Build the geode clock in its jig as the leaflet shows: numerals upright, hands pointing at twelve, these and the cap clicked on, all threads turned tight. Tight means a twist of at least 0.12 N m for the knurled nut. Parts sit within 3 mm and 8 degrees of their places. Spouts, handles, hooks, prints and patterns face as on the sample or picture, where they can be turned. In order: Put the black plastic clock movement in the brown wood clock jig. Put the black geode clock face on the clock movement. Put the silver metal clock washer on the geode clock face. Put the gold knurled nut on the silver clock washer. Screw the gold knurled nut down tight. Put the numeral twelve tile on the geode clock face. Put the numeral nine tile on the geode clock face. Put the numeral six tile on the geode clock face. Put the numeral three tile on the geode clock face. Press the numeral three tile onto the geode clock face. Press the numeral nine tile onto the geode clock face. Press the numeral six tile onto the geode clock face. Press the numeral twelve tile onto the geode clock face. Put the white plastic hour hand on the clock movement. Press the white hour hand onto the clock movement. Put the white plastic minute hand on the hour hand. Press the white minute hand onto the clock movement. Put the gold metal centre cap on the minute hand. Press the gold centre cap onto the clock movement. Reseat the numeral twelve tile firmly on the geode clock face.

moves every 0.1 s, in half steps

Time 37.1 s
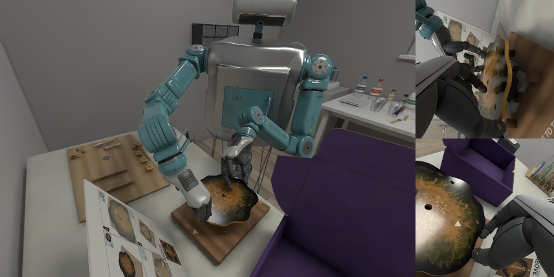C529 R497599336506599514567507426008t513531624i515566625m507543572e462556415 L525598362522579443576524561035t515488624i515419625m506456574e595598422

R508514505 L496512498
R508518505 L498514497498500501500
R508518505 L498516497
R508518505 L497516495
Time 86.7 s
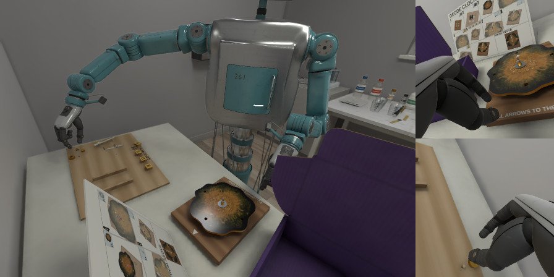C529 R379598408500600500467500406016t515525624i515569625m506544574e414522490 L546600365466593487535525590005t515468624i516439625m506456575e619583444

hold
Ri500501500
hold
R497500499
R489500502500502500500
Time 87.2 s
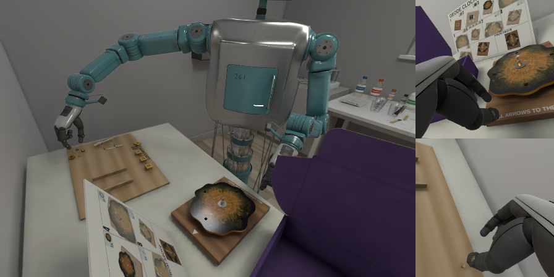C529 R378598408500600500467500406020t515522624i515571625m506544574e414522490 L546600365466593487535525590005t515468624i516439625m506456575e619583444

R481502503500506500500
R467510505500510500500
R458516506500512500500
R466522506500510500500
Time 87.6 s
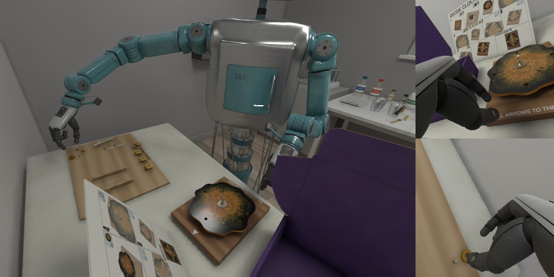C529 R372600409500600500461500408020t515522624i515571625m506544574e415525488 L546600365466593487535525590005t515468624i516439625m506456575e619583444

R479526504500506500500
R489524502
R496516500
R500508500500502500500
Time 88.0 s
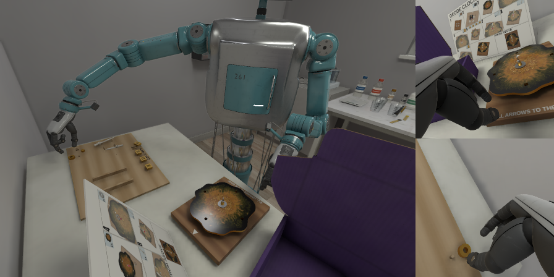C529 R369605409500600500459500409020t515522624i515571625m506544574e415528486 L546600365466593487535525590005t515468624i516439625m506456575e619583444

hold
hold
R500500500
R500506500
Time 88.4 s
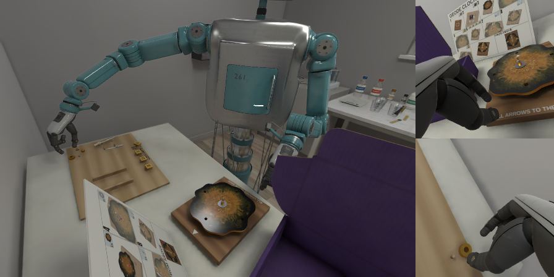C529 R369605409500600500458500409020t515522624i515571625m506544574e415528486 L546600365466593487535525590005t515468624i516439625m506456575e619583444

R500512500
R500520500
R500526500
R500530500
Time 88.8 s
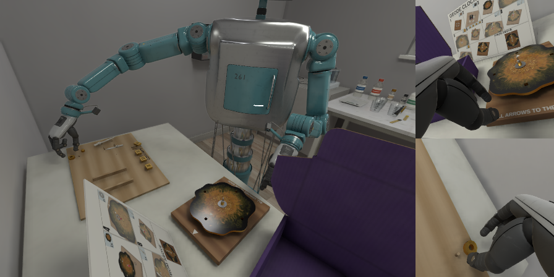C529 R369610409500600500458500409020t515522624i515571625m506544574e416531484 L546600365466593487535525590005t515468624i516439625m506456575e619583444

R500528500
R500522500
R500516500
R500508500
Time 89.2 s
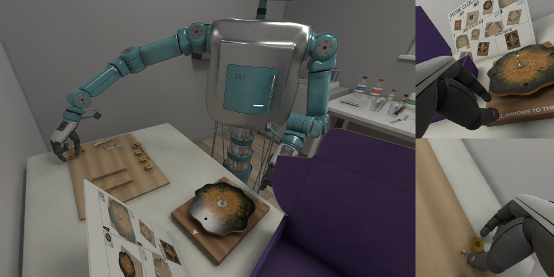C529 R369614409500600500458500409020t515522624i515571625m506544574e417534483 L546600365466593487535525590005t515468624i516439625m506456575e619583444

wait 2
Rt500505500i500494500
R500504500
Ri500494500
Rt500505500i500494500
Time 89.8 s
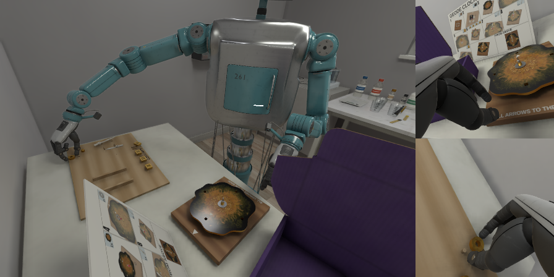C529 R369614409500600500458500409015t515524625i515565626m506544574e417534482 L546600365466593487535525590005t515468624i516439625m506456575e618583444

Rt500505500i500494500
Rt500506500i501494500
Rt500506500i501494500
Rt500504499i500497499
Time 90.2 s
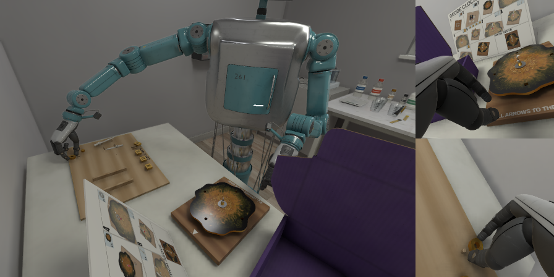C529 R369614409500600500458500409011t515526625i516560626m506544574e417534482 L546600365466593487535525590005t515468624i516439625m506456575e619583444

Rt501508498i501494498m500500498
Rt501509497i501493497m500500497
Rt500510498i501492498
Rm500500497
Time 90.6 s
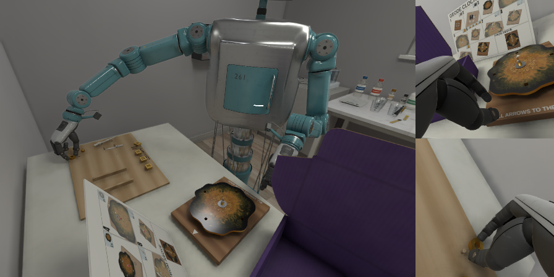C529 R369614409500600500458500409009t515527625i516560626m506544571e417534482 L546600365466593487535525590005t515468624i516439625m506456575e618583444

Rm500500497
Rt501509498m500500497
hold
R500500500m500500497
R500490500
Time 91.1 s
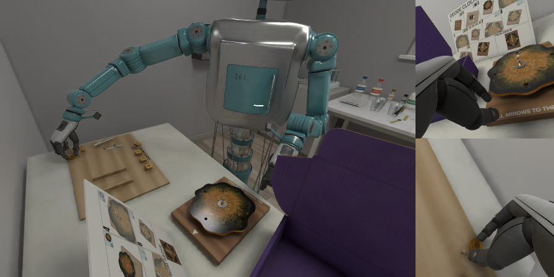C529 R369614409500600500458500409009t515528625i515560626m507544568e417534482 L546600365466593487535525590005t515468624i516439625m506456575e618583444

R502474499501498502500
R506458498m500500498
R517446494498494501500
R533442485499488498500
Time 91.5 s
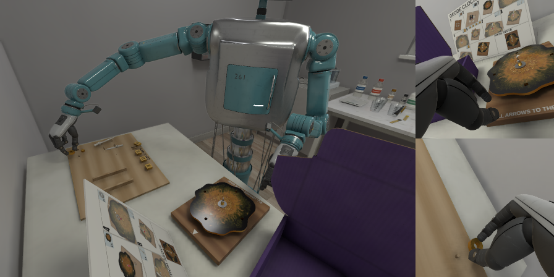C529 R371606409499600500460500408009t515528625i516559626m507544565e416529486 L546600365466593487535525590005t515468624i516439625m506456575e619583444

R554444477499482498500
R574450471500476500500
R591462465500470500500
R604478459500466500500
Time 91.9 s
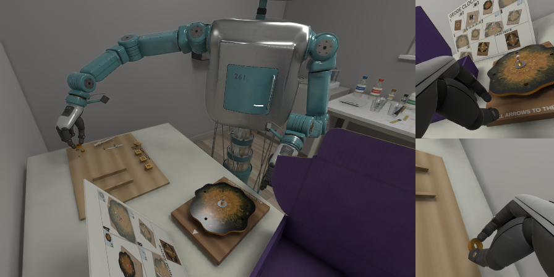C529 R386595403499600500476500403009t515528625i516559626m507544565e414523489 L546600365466593487535525590005t515468624i516439625m506456575e619583444

R612490456499464498500
R615498454501462497500
R615500454502462499500e504520469
R615500454500462500500e505522463
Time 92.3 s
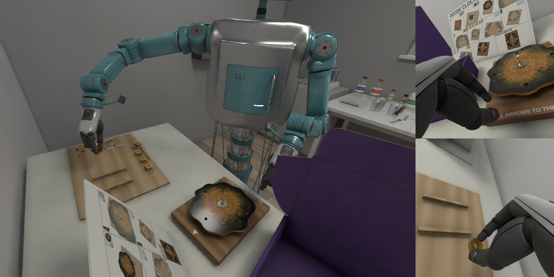C529 R410594393499600500504500400009t515528625i516559626m507544565e415526485 L546600365466593487535525590005t515468624i516439625m506456575e618583444

R614500455499464498500
R615504457501464497500
R614502455500462500500
R615502454500462500500
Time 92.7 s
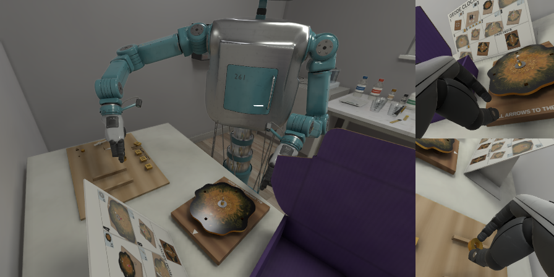C529 R435594383500600500531500405009t515528625i516559626m507544565e417533476 L546600365466593487535525590005t515468624i516439625m506456575e618583444

R614504455500462500500
R614504455499462498500
R614504455499464498500e535526425
R614504455500464500500
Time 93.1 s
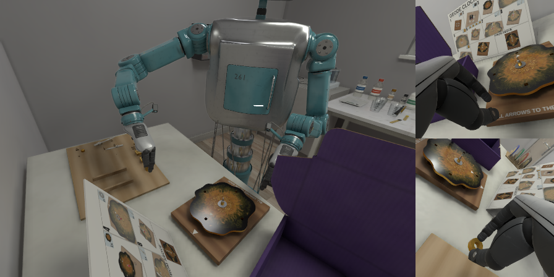C529 R459595374500600500556500417009t515528625i516559626m507544565e424540461 L546600365466593487535525590005t515468624i516439625m506456575e618584444

R614502455500462500500
R614504455500462500500
R614504455500464500500
R614504455500464500500
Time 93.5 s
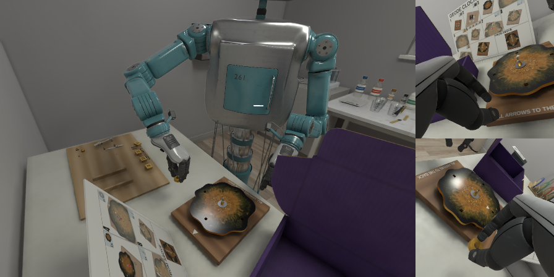C529 R484596364500600500577500436009t515528625i516559626m507544565e437544443 L546600365466593487535525590005t515468624i516439625m506456575e618584444

R610504457500464500500
R606504458499466498500
R593502464499470498500
R576502470500476500500
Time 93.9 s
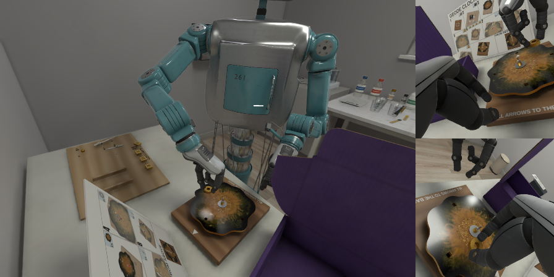C529 R506597355500600500590500457009t515528625i516559626m507544565e455545428 L546600365466593487535525590005t515468624i516439625m506456575e618584444

R555502479500482500500
R535502487498488501500
R517500494
R506500498500498500500
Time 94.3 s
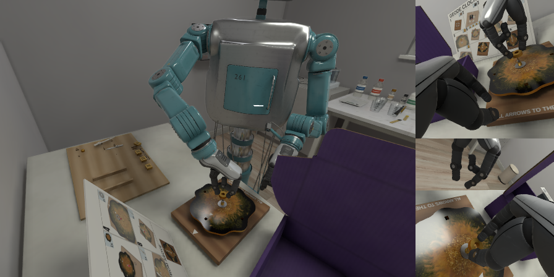C529 R515597352500600500594500466009t515528625i516559626m507544565e464544423 L546600365466593487535525590005t515468624i516439625m506456575e618584444

R502500499
hold
hold
R499500498
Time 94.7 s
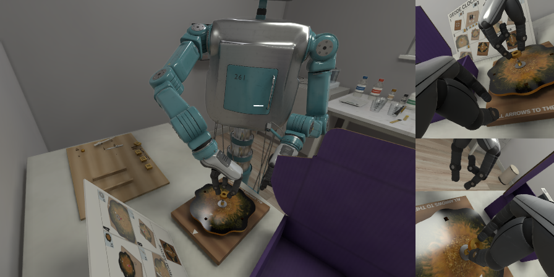C529 R515597352500600500594500466009t515528625i516559626m507544565e465543422 L546600365466593487535525590005t515468624i516439625m506456575e618584444

R498500497
R498500497
R498500497
R499504498
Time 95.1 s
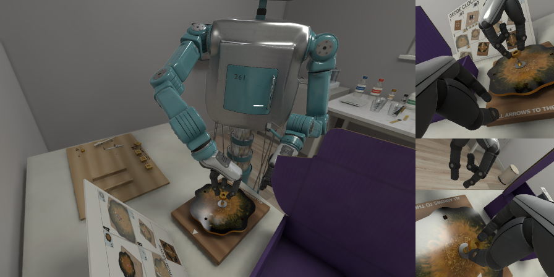C529 R515597351500600500594500466009t515528625i516559626m507544565e465543422 L546600365466593487535525590005t515468624i516439625m506456575e618584444

R499510498
R500516500
R500516500
R500516500e503500501
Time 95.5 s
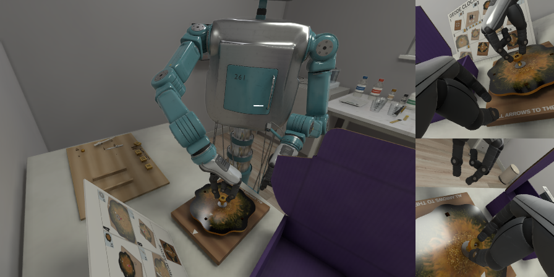C529 R515600351500600500594500466009t515528625i516559626m507544565e466544422 L546600365466593487535525590005t515468624i516439625m506456575e618584444

R500516500e503500501
R500514500e506502501
R500510500e503502501
Re503502501
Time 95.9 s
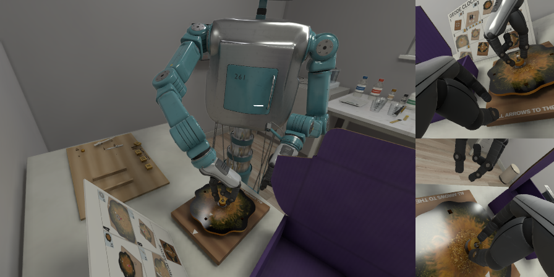C529 R515603351500600500594500466009t515528625i516560626m507544565e467544422 L546600365466593487535525590005t515468624i516439625m506456575e619583444

hold
R500500500
hold
Rt501506499i501493498
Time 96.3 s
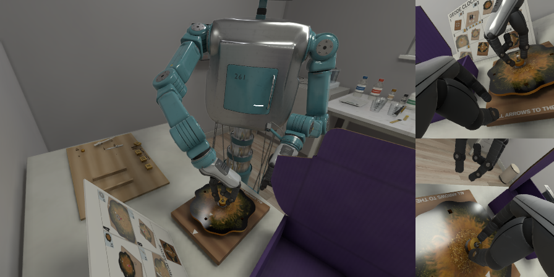C529 R515603351500600500594500466009t515528625i515560626m507544565e467545422 L546600365466593487535525590005t515468624i516439625m506456575e619583444

Rt500502500i500498500
Rt500499500i500501500
Rt500498500i500501500
Rt500498500i500502500
Rt500497500i500502500
Rt500495499i499507499m500500501
Rt500490500i500513499m500501503
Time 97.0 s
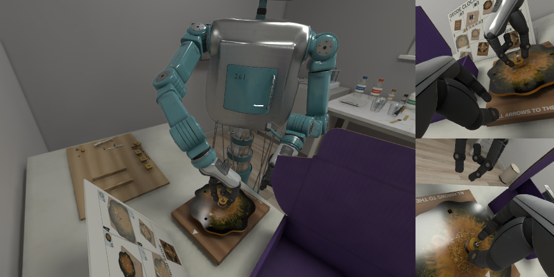C529 R515603351500600500594500466014t515524625i515563626m507544565e467544422 L546600365466593487535525590005t515468624i516439625m506456575e618583444

Ri500513499m500501504
Rt500495500i500508500m500501504
Rt499500500m500499505
Rt500501500m500499504
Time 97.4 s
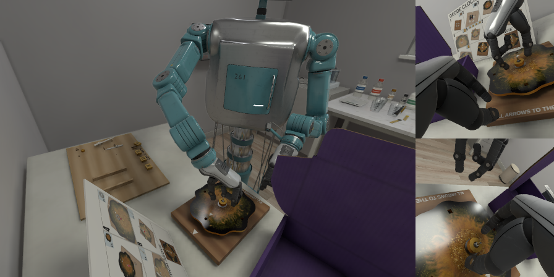C529 R515603351500600500594500466028t515517624i515576626m507545570e467544422 L546600365466593487535525590005t515468624i516439625m506456575e618583444

R498502501m500499504
R492506505
R485510507
R479508497
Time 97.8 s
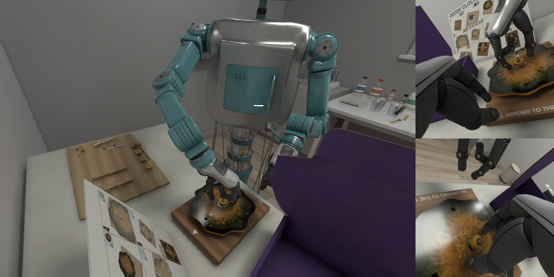C529 R513604352500600500594500466027t515518625i515576626m507544574e466545423 L546600365466593487535525590005t515468624i516439625m506456575e619583444

R475504487
R475500490
R473500496
R473500503
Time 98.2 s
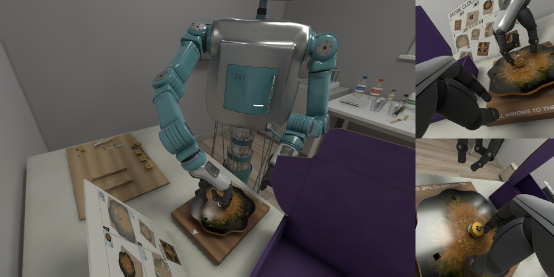C529 R508605350500600500594500466027t515518625i515577626m507544574e466544422 L546600365466593487535525590005t515468624i516439625m506456575e619583444

R476500511
R483500518i501497500
R488500522
R496502524i501497499
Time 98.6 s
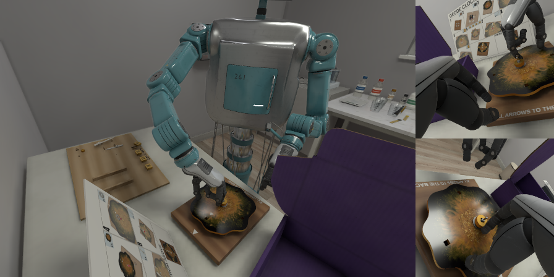C529 R504604353500600500594500466027t515518625i515575626m507544574e461546425 L546600365466593487535525590005t515468624i516439625m506456575e619583444

R506502524
R514500522
R521500517e488502508
R523500509i500503501e498498501
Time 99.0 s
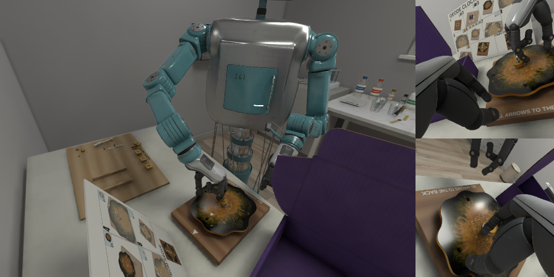C529 R506605358500600500594500466025t515518625i516572625m507544574e457547428 L546600365466593487535525590005t515468624i516439625m506456575e619583444

R523500499
R522500490i499504501
R521500484i499506501
R514500477
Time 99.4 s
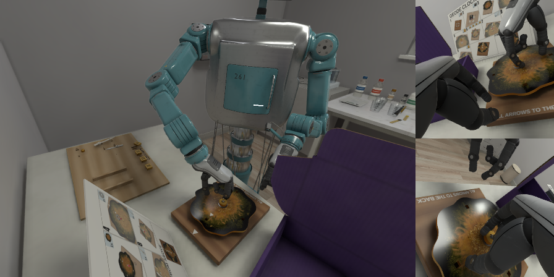C529 R511605357500600500594500467025t515518625i516572625m507544574e460547427 L546600365466593487535525590005t515468624i516439625m506456575e619583444

R506500472i499506500
R494498473
R488500477
R482500483i499499500
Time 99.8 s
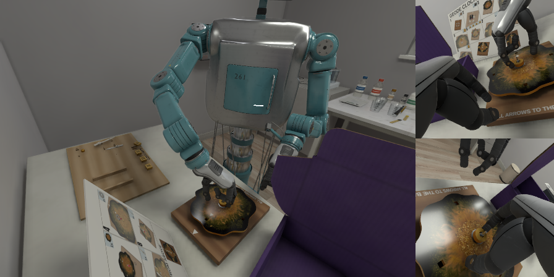C529 R510605351500600500594500466028t515518625i515579625m507544574e466545423 L546600365466593487535525590005t515468624i516439625m506456575e619583444

R477500491i499498500
R476500499i500497500
R477500505i501497500
R483500514
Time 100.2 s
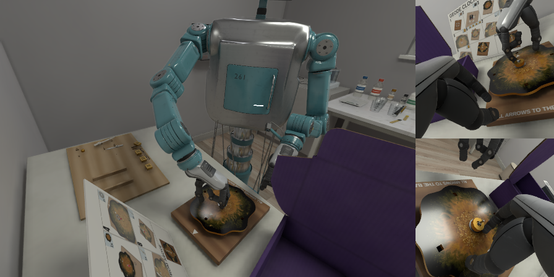C529 R506605351500600500594500466028t515518625i514578626m507544574e464544423 L546600365466593487535525590005t515468624i516439625m506456575e618583444

R485500521i501496500
R494500523
R502502525500500500500
R511502524
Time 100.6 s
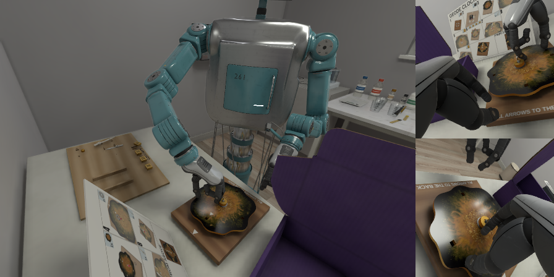C529 R504605355500600500594500466026t515518625i515573625m507544574e458546427 L546600365466593487535525590005t515468624i516439625m506456575e619583444

R517500520
R524500511i501502500
R525500503i500503500
R524500494i500505500
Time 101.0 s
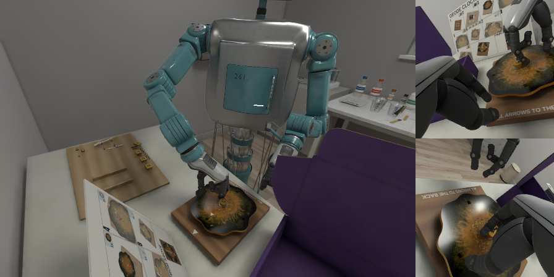C529 R508605358500600500594500466024t515518625i516570625m507544574e458548428 L546600365466593487535525590005t515468624i516439625m506456575e619583444

R522500486i499507501
R515500479
R510500475i499505500
R499500472
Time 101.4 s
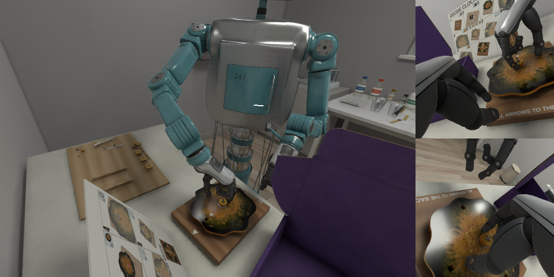C529 R512605355500600500594500466028t515518625i516577626m507544574e463547425 L546600365466593487535525590005t515468624i516439625m506456575e619583444

R491500475
R484498482i499499500
R479500490i500498500
R476500496i500497500
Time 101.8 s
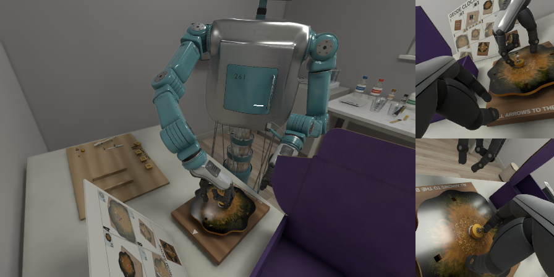C529 R508605351500600500594500466028t515518625i515579625m507544574e466545423 L546600365466593487535525590005t515468624i516439625m506456575e618583444

R478500502i500497500
R478500510i500496500
R483500518i501495500
R491500523e466504517
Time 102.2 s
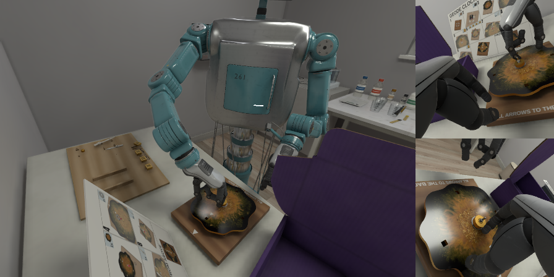C529 R504604352500600500594500466027t515518625i514576625m507544574e462546425 L546600365466593487535525590005t515468624i516439625m506456575e619583444

R499502524i501497500
R508502523
R516500521i500501500
R520500513
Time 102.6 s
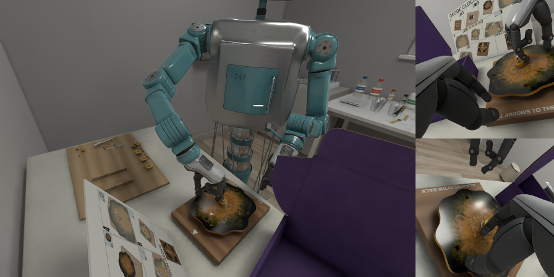C529 R505605357500600500594500466025t515518625i515572625m507544574e457547428 L546600365466593487535525590005t515468624i516439625m506456575e619584444

R523500506i500503501
R525500498i500504501
R524500489i500506501
R519500481i499507500
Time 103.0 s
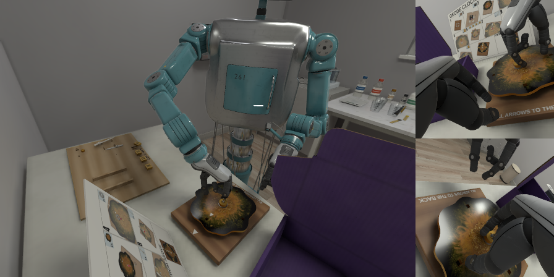C529 R510605357500600500594500466025t515518625i516572626m507544574e459547427 L546600365466593487535525590005t515468624i516439625m506456575e619584444

R511500476i499506500
R501500473i499506500
R493500474i499503500
R486500478i499500500
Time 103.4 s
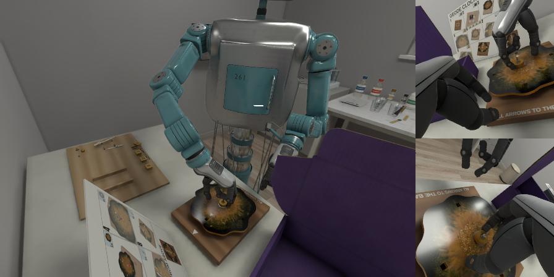C529 R511605352500600500594500466029t515518625i515580626m507544574e464546424 L546600365466593487535525590005t515468624i516439625m506456575e619584444

R481500486i499498500
R477500494i500496500
R477500501
R478500507i501497500
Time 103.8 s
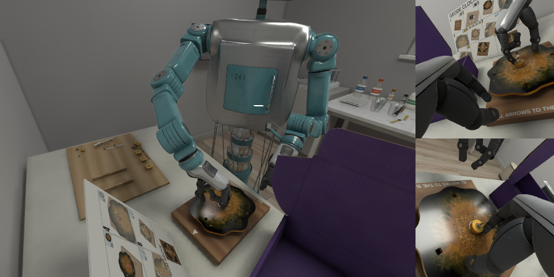C529 R507605350500600500594500466028t515518625i514578626m507544574e465545423 L546600365466593487535525590005t515468624i516439625m506456575e618584444

R481500515i501496500
R488500522
R495500525
R506502524i501498500
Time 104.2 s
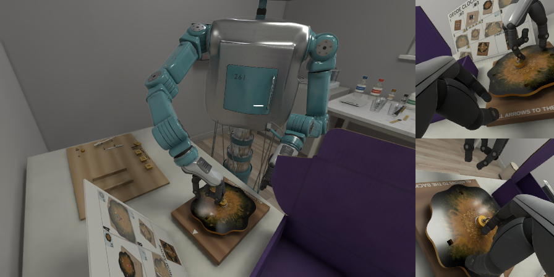C529 R503605354500600500594500466026t515518625i515574626m507544574e459546426 L546600365466593487535525590005t515468624i516439625m506456575e618584444

R514502522
R520500516i500501500
R521500510
R515500505i500503500
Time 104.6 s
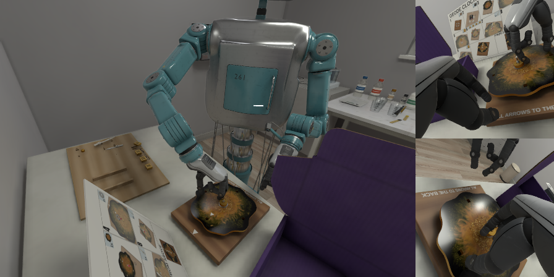C529 R507605358500600500594500466024t515518625i516571625m507544574e457548428 L546600365466593487535525590005t515468624i516439625m506456575e619584444

Ri500505500
Ri499506500
Ri499506500
Ri499506500
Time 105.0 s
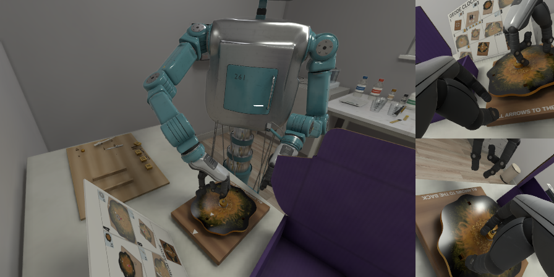C529 R508605358500600500594500466025t515518625i516573625m507544574e457548428 L546600365466593487535525590005t515468624i516439625m506456575e619584444

Ri499506500
hold
Ri499504500
hold
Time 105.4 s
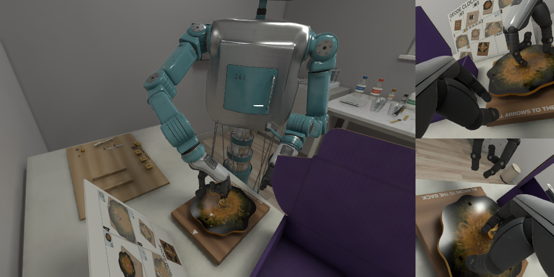C529 R508605358500600500594500466027t515518625i516576625m507544574e457548428 L546600365466593487535525590005t515468624i516439625m506456575e619584444

hold
Ri498503501
R503498498i498502501
R513498494
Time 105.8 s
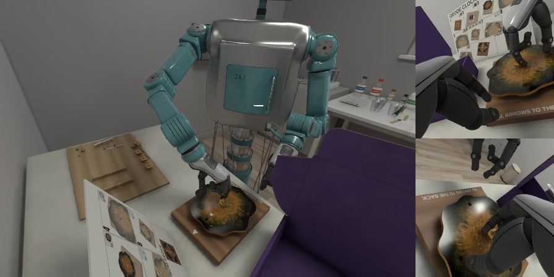C529 R508605358500600500594500466027t515518625i515576626m507544574e458548428 L546600365466593487535525590005t515468624i516439625m506456575e619584444

R520498487
R520498480
R514500477
R504500476
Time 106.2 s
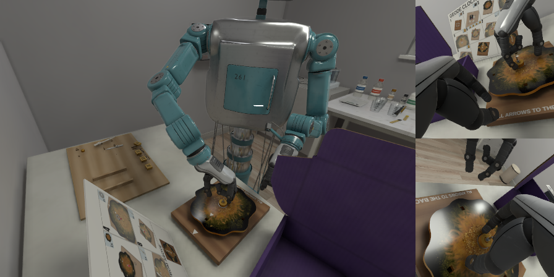C529 R512604355500600500594500466028t515518625i514578626m507544574e462547425 L546600365466593487535525590005t515468624i516439625m506456575e619584444

R495500477i500499500
R489500479i501498500
R483500485i501497500
R478500492
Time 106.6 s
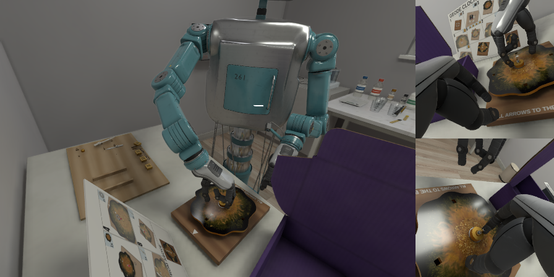C529 R510604350500600500594500466027t515518625i514577626m507544574e466545423 L546600365466593487535525590005t515468624i516439625m506456575e618584444

R476500499
R476500506i501498499
R481500515
R487502520e468502516
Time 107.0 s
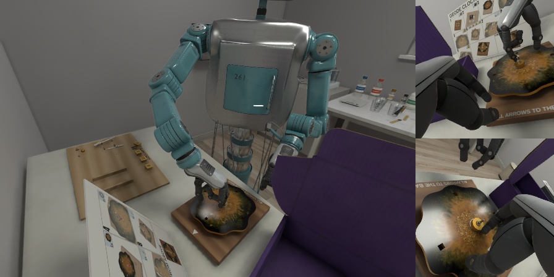C529 R505604351500600500594500466027t515518625i515576625m507544574e463545424 L546600365466593487535525590005t515468624i516439625m506456575e619584444

R494502523i501498500e470504517
R503502527e478508517
R512502526e484510515
R520502520e492506510
